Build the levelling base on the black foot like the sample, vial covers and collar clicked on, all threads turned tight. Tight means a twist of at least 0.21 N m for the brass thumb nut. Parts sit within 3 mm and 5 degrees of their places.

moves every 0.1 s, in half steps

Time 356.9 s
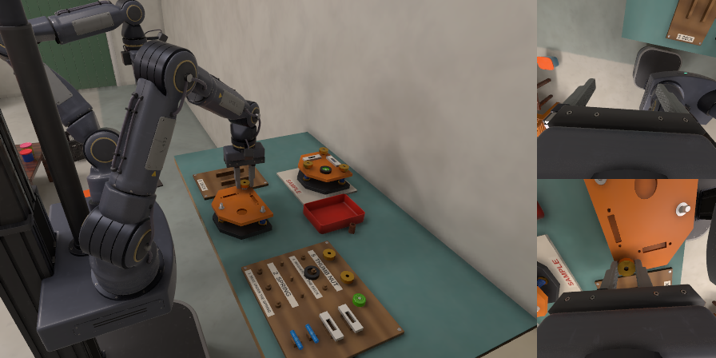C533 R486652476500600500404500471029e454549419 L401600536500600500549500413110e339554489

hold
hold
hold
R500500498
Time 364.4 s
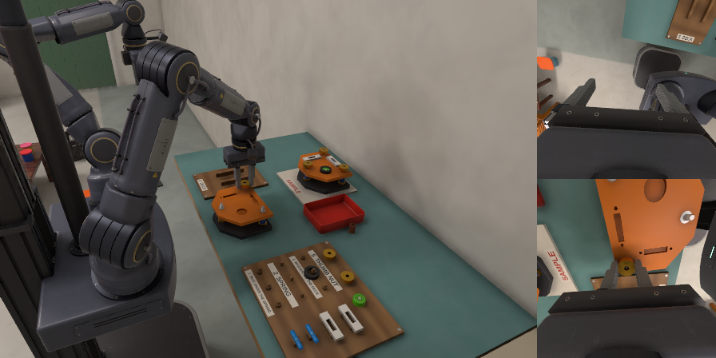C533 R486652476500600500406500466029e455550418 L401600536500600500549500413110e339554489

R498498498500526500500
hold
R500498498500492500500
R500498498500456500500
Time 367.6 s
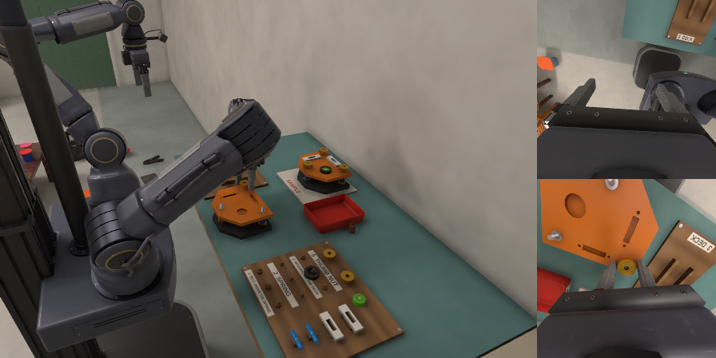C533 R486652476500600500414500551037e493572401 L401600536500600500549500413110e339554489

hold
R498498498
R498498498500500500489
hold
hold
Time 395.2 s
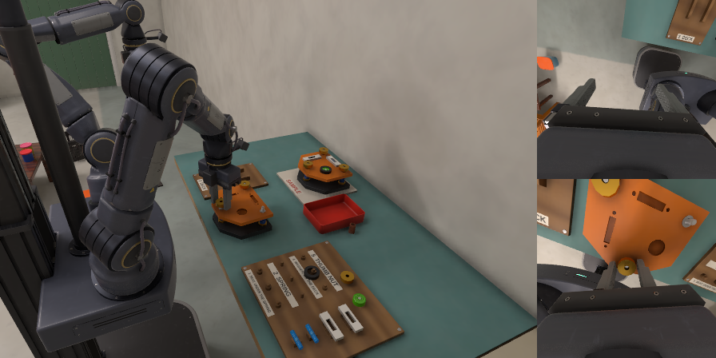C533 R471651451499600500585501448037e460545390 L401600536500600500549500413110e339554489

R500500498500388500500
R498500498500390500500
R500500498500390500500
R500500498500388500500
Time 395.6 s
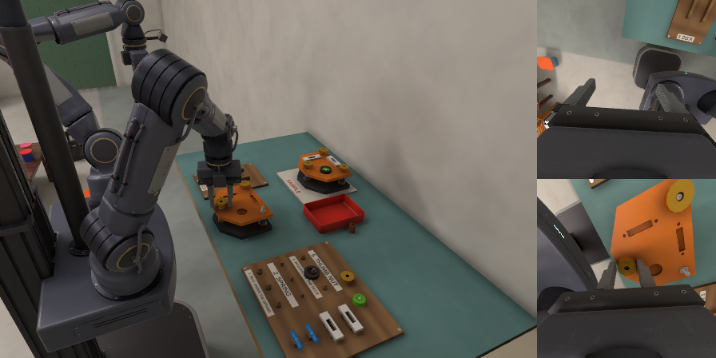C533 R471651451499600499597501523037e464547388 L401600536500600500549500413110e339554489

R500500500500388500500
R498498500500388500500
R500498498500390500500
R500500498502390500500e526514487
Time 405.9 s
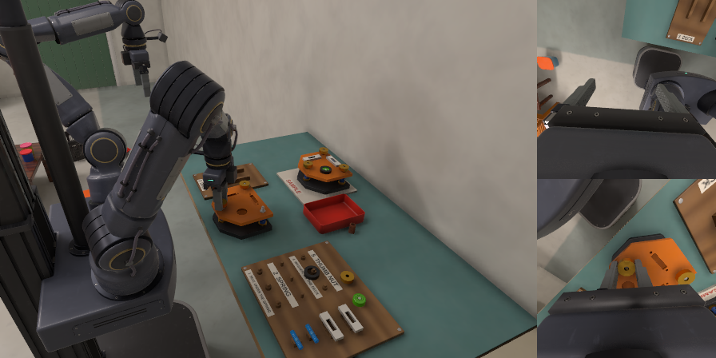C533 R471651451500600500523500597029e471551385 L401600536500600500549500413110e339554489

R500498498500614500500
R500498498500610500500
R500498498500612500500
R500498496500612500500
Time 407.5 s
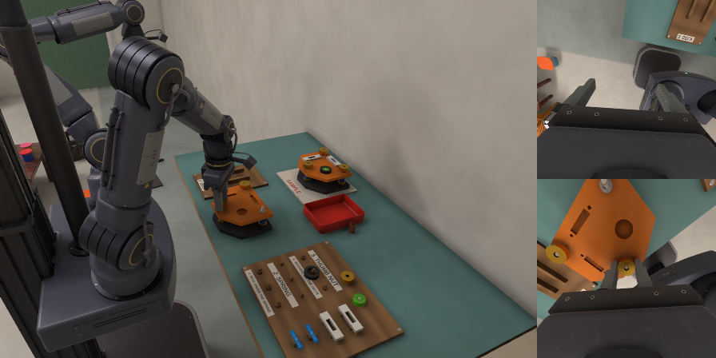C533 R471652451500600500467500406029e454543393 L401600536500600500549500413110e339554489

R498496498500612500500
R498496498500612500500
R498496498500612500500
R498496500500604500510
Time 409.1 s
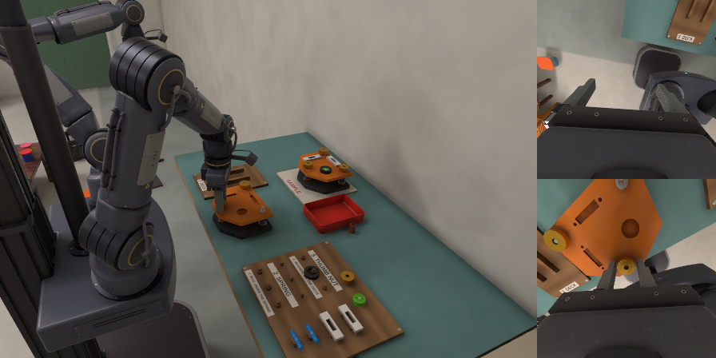C533 R471651451500600500495500400037e455543392 L401600536500600500549500413110e339554489

R500500498500390500500
R498498500500390500500
R498498498500390500500
R500500498500388500500
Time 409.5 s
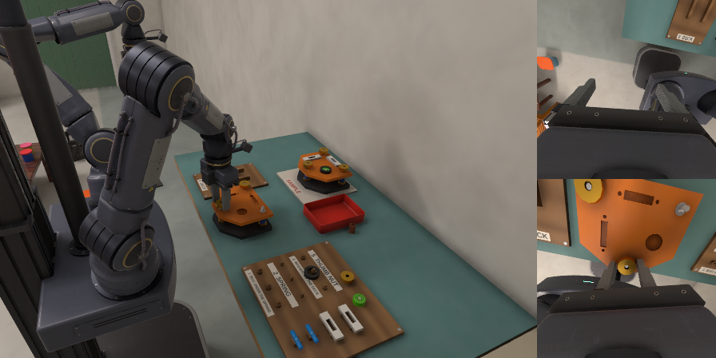C533 R471651451500600500574500432037e458545390 L401600536500600500549500413110e339554489

R500500498500390500500
R500500498500390500500
R498498498500388500500e526512489
R500500498500390500500
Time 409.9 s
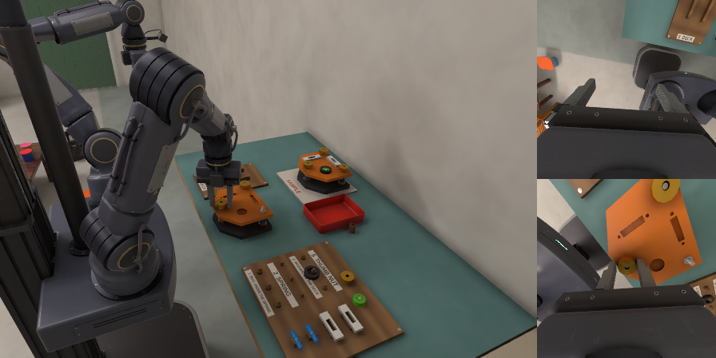C533 R471651451500600500600500505037e463547388 L401600536500600500549500413110e339554489

R500500498500390500500
R500500500500390500500
R498498498500388500500
R500498498500388500500
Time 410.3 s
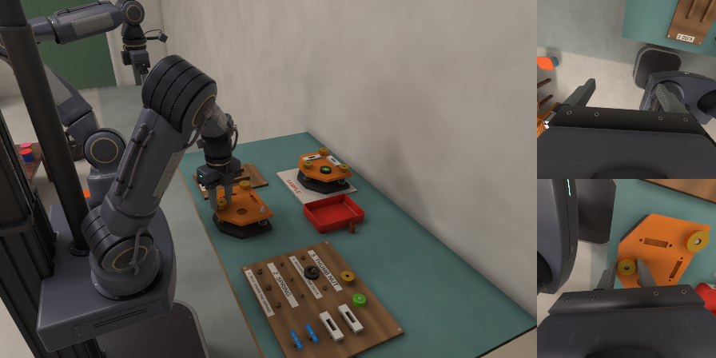C533 R471651451500600499567501574037e467549386 L401600536500600500549500413110e339554489

R500500498500390500500
R500500498500390500500
R498500498500388500500
R500500500500390500500
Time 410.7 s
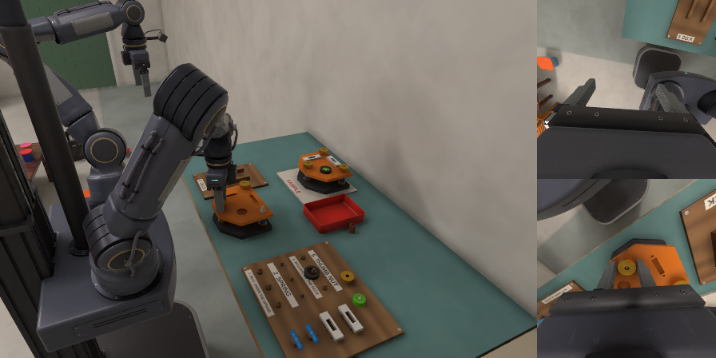C533 R471651451500600499496501600037e472551385 L401600536500600500549500413110e339554489

R500500500500390500500
R500498498500388500500
R498498498500390500500
R498500498500398500500
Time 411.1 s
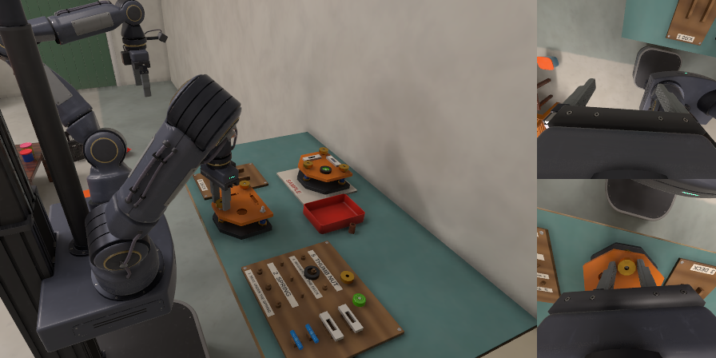C533 R471651451501600499426501568037e477555383 L401600536500600500549500413110e339554489

R500500500502434500500
R500500498
R498498498500496500500
R498498498500500500489
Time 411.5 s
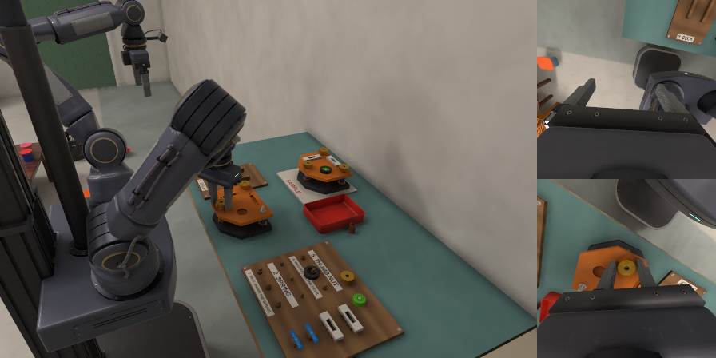C533 R471651451501600500414501551037e479557382 L401600536500600500549500413110e339554489

hold
hold
hold
hold
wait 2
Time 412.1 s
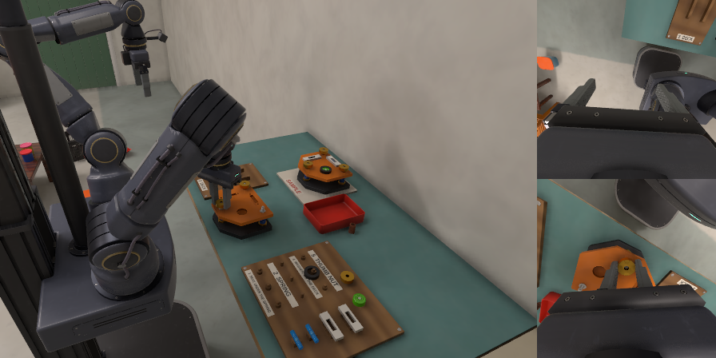C533 R471651451501600500414500551029e479556382 L401600536500600500549500413110e339554489

hold
hold
R500500498500500500496
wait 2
R500500498500544500500
R500500498500588500500
R500500498500612500500
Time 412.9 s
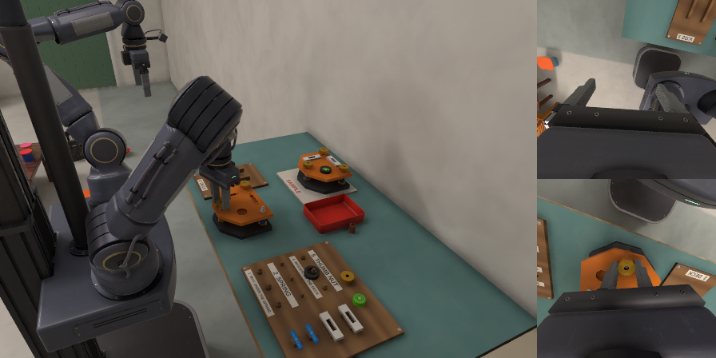C533 R471651451500600500432500574029e477555383 L401600536500600500549500413110e339554489

R500500498500610500500
R500500498500610500500
R500500498500614500500
R500500498500612500500
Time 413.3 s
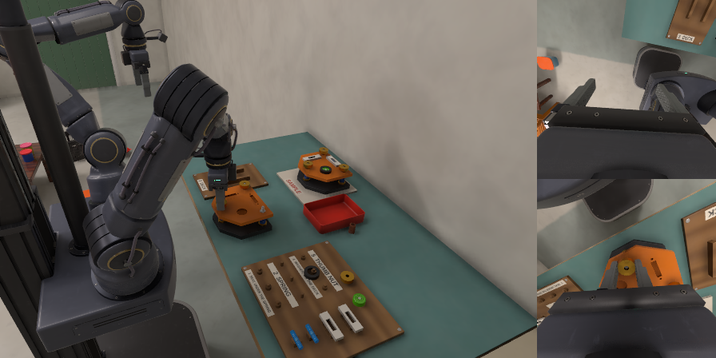C533 R471651451500600500504500600029e471551385 L401600536500600500549500413110e339554489

R500500498500610500500
R500500498500610500500
R500500498500612500500
R500500496500612500500
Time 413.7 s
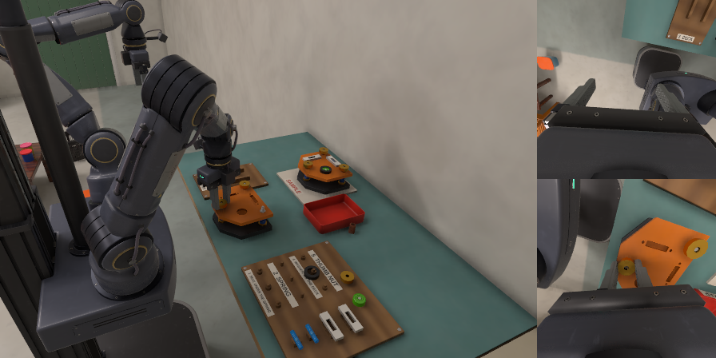C533 R471651451500600500567500575029e467549387 L401600536500600500549500413110e339554489

R500500496500612500500
R500498496500612500500
R498498496500612500500
R498498496500610500500
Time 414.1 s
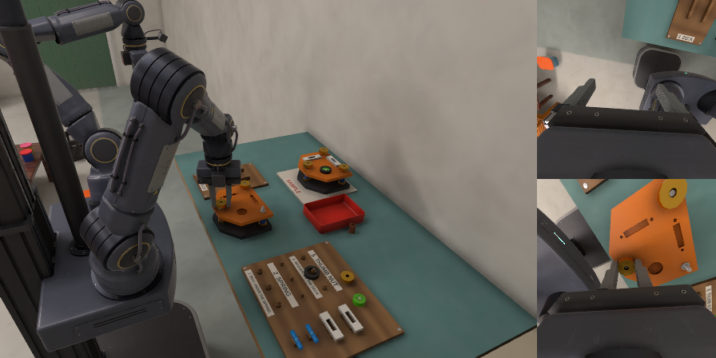C533 R471651451500600500600500495029e463546388 L401600536500600500549500413110e339554489

R498498496500610502500
R498498496500612502500
R498498498500610500500
R498498498500612500500
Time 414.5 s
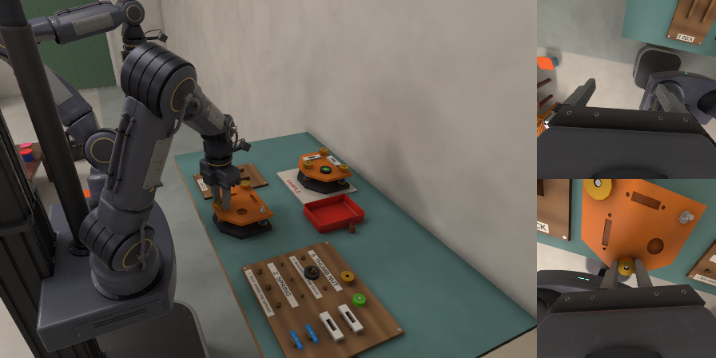C533 R471651451500600500568500426029e459545390 L401600536500600500549500413110e339554489

R498498498500610500500
R498498498500612500500
R498498498500614500500
R498498498500612500500
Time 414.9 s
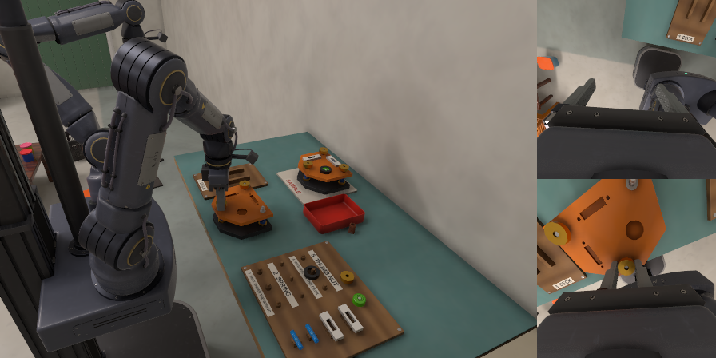C533 R471651451500600500496500400029e455543392 L401600536500600500549500413110e339554489

R498498498500610500500
R498498498500610500500
R498498498500612500500
R498498498500610500500
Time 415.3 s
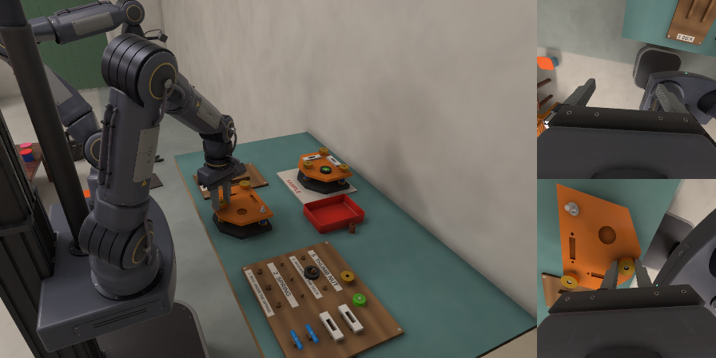C533 R471651451500600500426500432029e450542395 L401600536500600500549500413110e339554489

R498498500500604500510
R498498500500566500508
hold
R500498498502504500500
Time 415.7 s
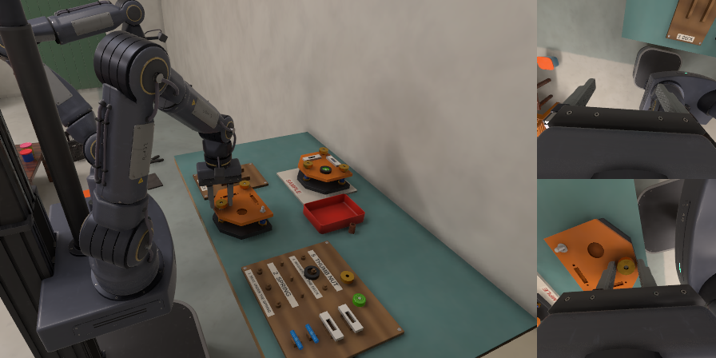C533 R471651451500600500403500476039e447542396 L401600536500600500549500413110e339554489

R500498498500492500500
R500500498500456500500
R500500500500416500500
R500500498500394500500
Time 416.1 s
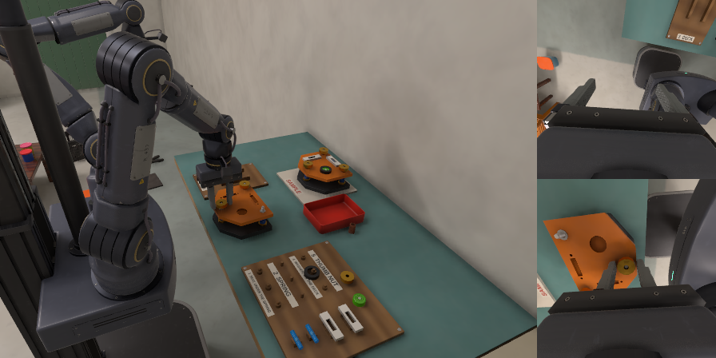C533 R471651451500600500414500449037e449542395 L401600536500600500549500413110e339554489

R500498498500390500500
R498498498500388500500
R500500498500388500500
R500500498500390500500
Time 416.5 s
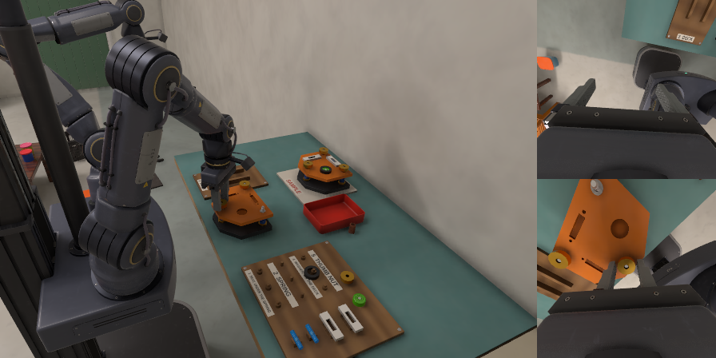C533 R471651451500600500476500403037e453543393 L401600536500600500549500413110e339554489

R500500498500390500500
R498498498500388500500
R498498498500388500500e526510487
R500500498500390500500
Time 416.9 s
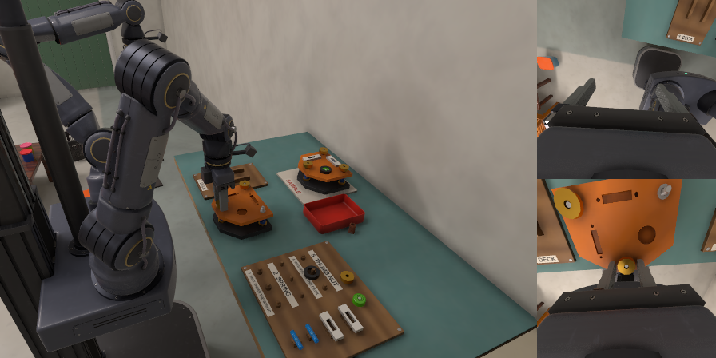C533 R471651451500600500551500414037e458544390 L401600536500600500549500413110e339554489

R500500498500390500500
R500500500500390500500
R498500498500388500500
R500500498500388500500
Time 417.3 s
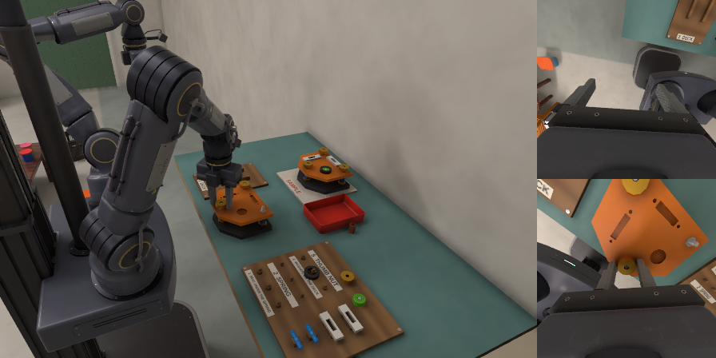C533 R471651451500600500597500475037e462546389 L401600536500600500549500413110e339554489

R500500498500388500500
R500498498500390500500
R498498498500388500500
R500498498500390500500
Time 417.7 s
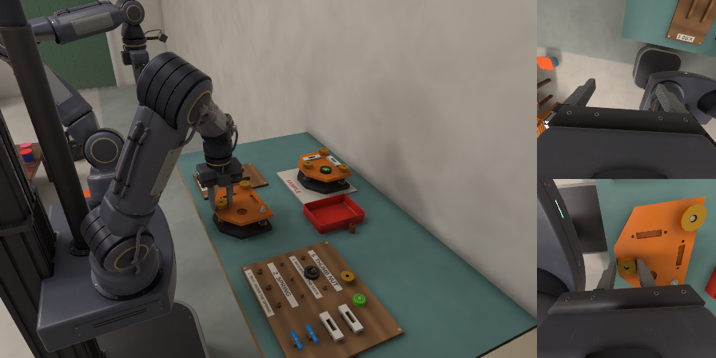C533 R471651451500600500586500551037e466548387 L401600536500600500549500413110e339554489

R500500498500388500500
R500500500500388500500
R498500498500388500500
R500500498500390500500
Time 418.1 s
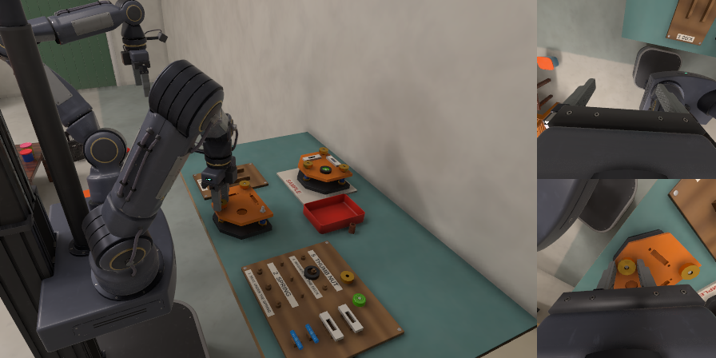C533 R471651451500600499525501597037e471551385 L401600536500600500549500413110e339554489

R500500498500390500500
R500500500500392500500
R498498500500388500500
R500498498500386500500
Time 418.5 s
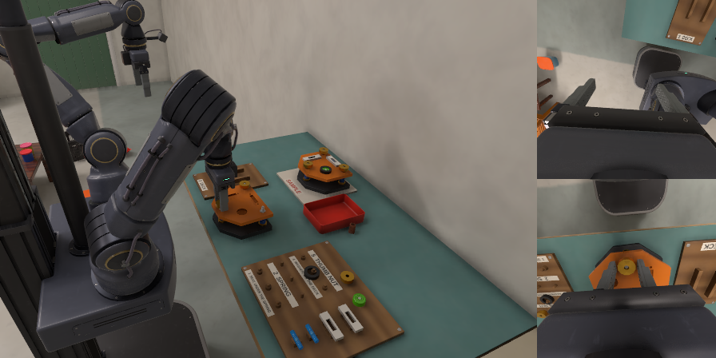C533 R471651451500600499449501586037e476554383 L401600536500600500549500413110e339554489

R500500498500396500500
R500500498502432500500
hold
R498498498500496500500
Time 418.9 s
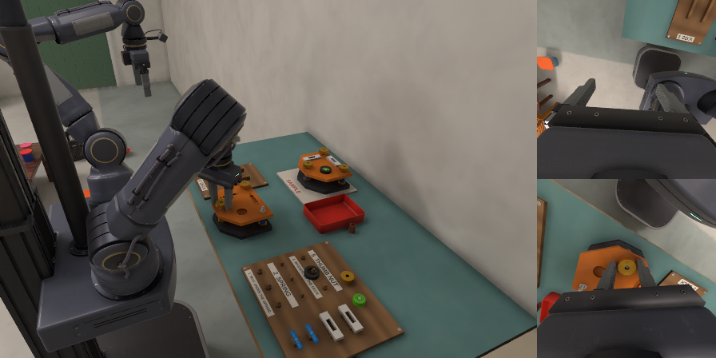C533 R471651451501600500414500552037e479556382 L401600536500600500549500413110e339554489

R498500500500500500482
R498500500
hold
hold
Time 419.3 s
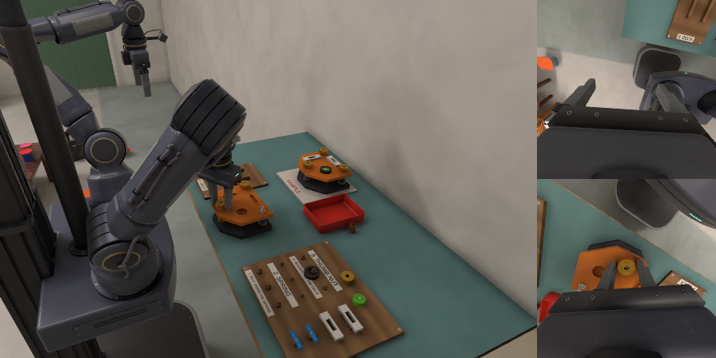C533 R471651451500600500414500551031e479556382 L401600536500600500549500413110e339554489

hold
hold
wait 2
R500498498500546500500
R500498498500592500500
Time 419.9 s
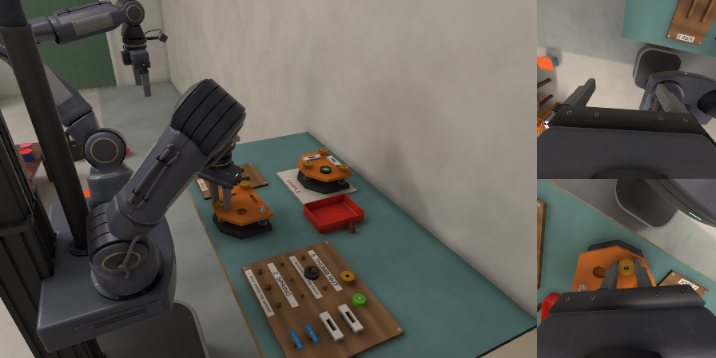C533 R471651451500600500420500559029e478556382 L401600536500600500549500413110e339554489

R500498498500618500500
R500498498500618500500
R500498498500618500500
R500498498500616500500
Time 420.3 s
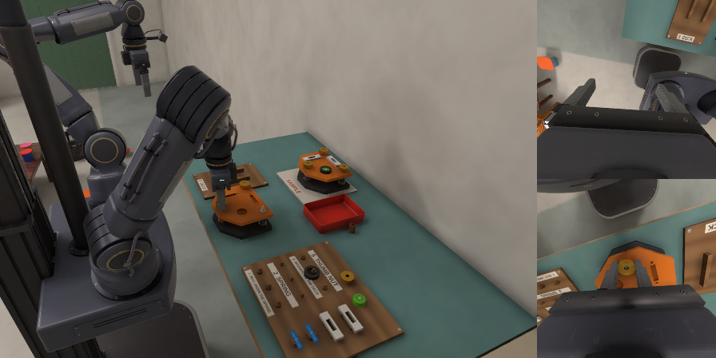C533 R471651451500600500490500599029e472552384 L401600536500600500549500413110e339554489

R498498498500616500500
R498498498500616500500
R498498498500616500500
R498498498500616500500
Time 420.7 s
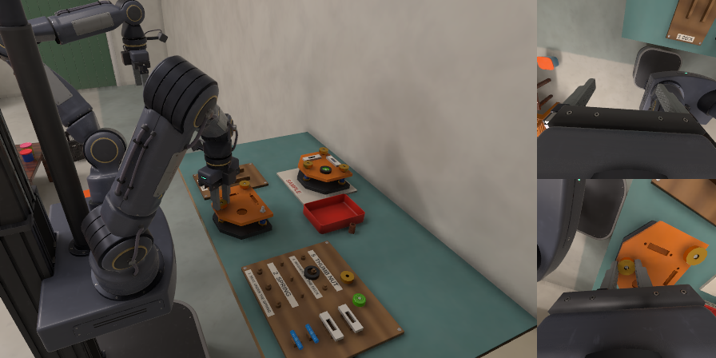C533 R471651451500600499566500575029e467549387 L401600536500600500549500413110e339554489

R498498498500616500500
R498498498500616500500
R498498498500618500500
R498498498500618500500
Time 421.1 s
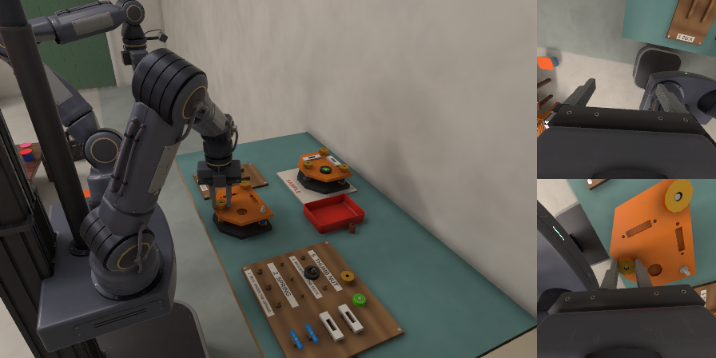C533 R471651451500600500599500512029e463547389 L401600536500600500549500413110e339554489

R498498498500616500500
R498498498500618500500
R498498498500616500500
R498498498500618500500
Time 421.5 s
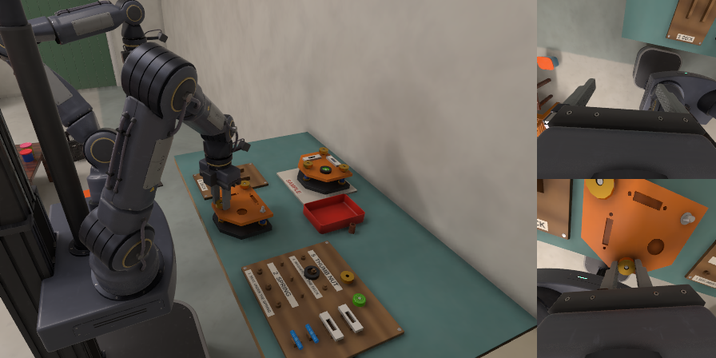C533 R471652451500600500569500428029e459545391 L401600536500600500549500413110e339554489

R498498498500618500500
R498496498500620500500
R498496498500620500500
R498496498500614500500
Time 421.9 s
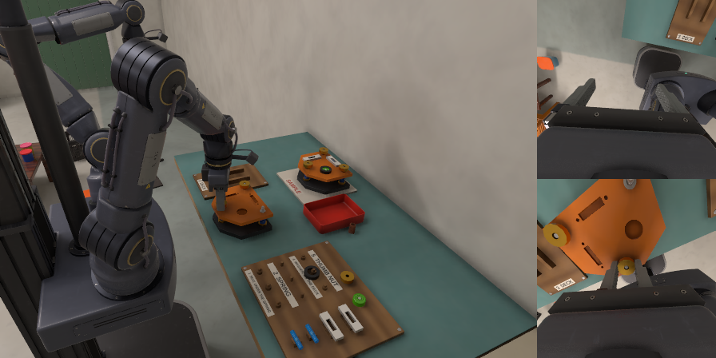C533 R471652451500600500493500400029e454543393 L401600536500600500549500413110e339554489

R498496498500592500500
R498496498500568500500
R498496498500548500500
R498496498500536500500
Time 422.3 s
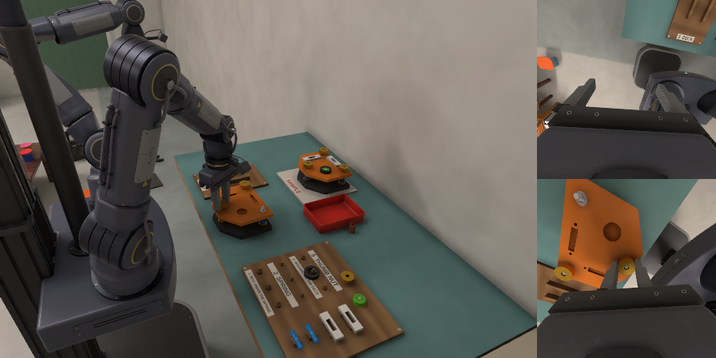C533 R471652451500600500444500417029e452543394 L401600536500600500549500413110e339554489

R498496498500526500500
R498496498500518500500
R498496498500512500500e504500496
hold
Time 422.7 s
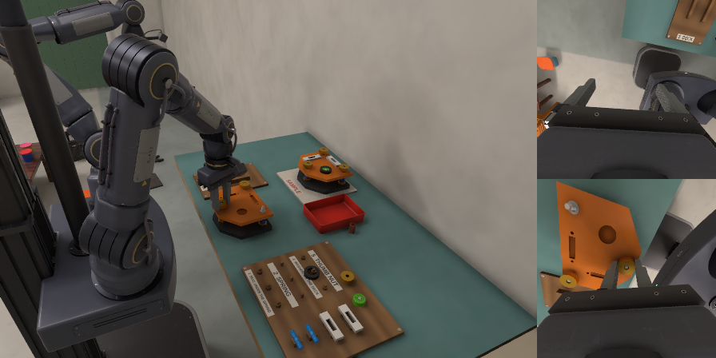C533 R471652451500600500434500425029e451543394 L401600536500600500549500413110e339554489

hold
hold
R498496498500502500510
R498496498500502500508
hold
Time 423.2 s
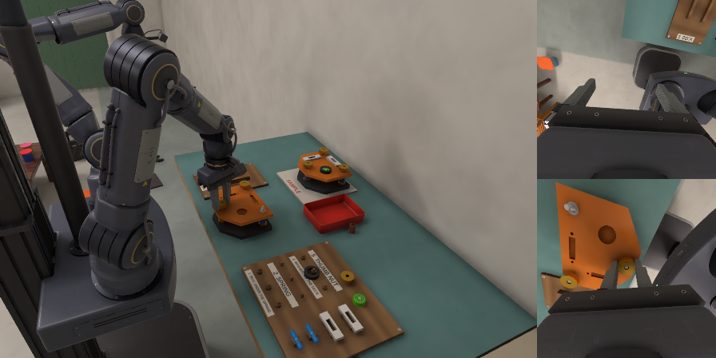C533 R471651451500600500433500425036e452543394 L401600536500600500549500413110e339554489

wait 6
R500500498
hold
hold
R500488498
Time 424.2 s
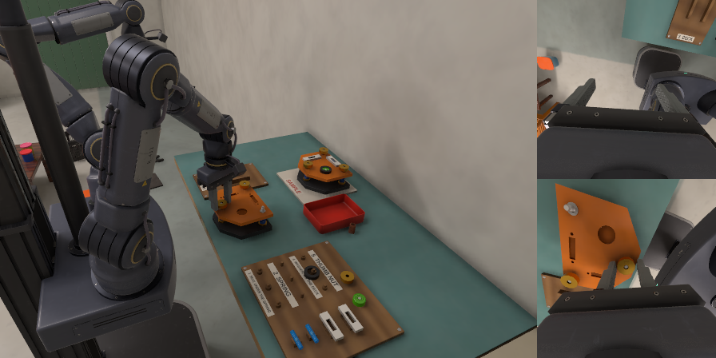C533 R471651451500600500433500426037e452543394 L401600536500600500549500413110e339554489

R502476496
R516462489502492500500
R533460477500484500504
R551476464500474500500
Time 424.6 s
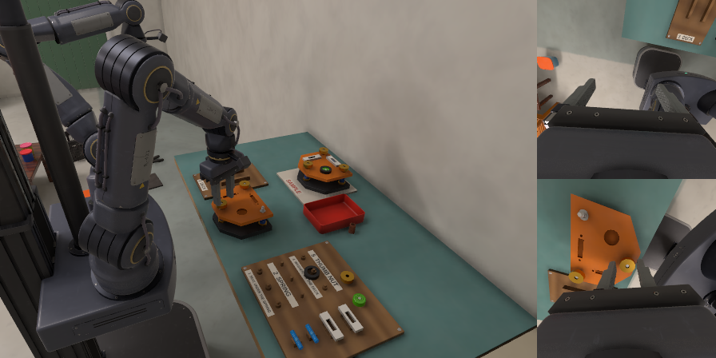C533 R474645449500600501437500422037e451542388 L401600536500600500549500413110e339554489

R566496454500466500500
R572504451500462500500
R574504451500462498500
R574502451500462498500
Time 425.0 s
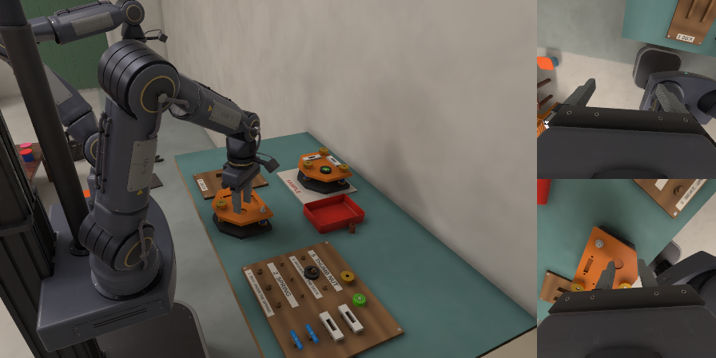C533 R488645440500600500458500409041e454543384 L401600536500600500549500413110e339554489

R574502451500462500500
R572502451500460500500
R572506451500460498500
R572508451500462498500
